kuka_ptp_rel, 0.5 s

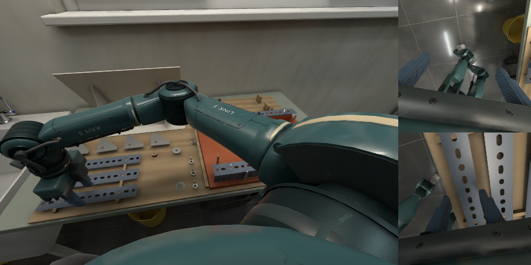R joints 84 0 -92 74 -94 86 15, 456 74 58, -1 1 -100, 86 -51 -2, 47. L joints 166 85 -130 125 -64 116 -98, 278 367 289, 1 0 -100, 62 -78 1, 110. Torso joints 417. Base. Head -39 43. Camera 94 -51 480, 57 -46 -68, -63 -78 0

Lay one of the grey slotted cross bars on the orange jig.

R: PTP_REL {A1 -0.18, A2 -0.98, A3 -0.14, A4 -1.54, A5 0.03, A6 -0.02, A7 -1.52}
L: PTP_REL {A1 0.00, A2 0.15, A3 -0.02, A4 -0.06, A5 -0.11, A6 0.08, A7 -0.13}
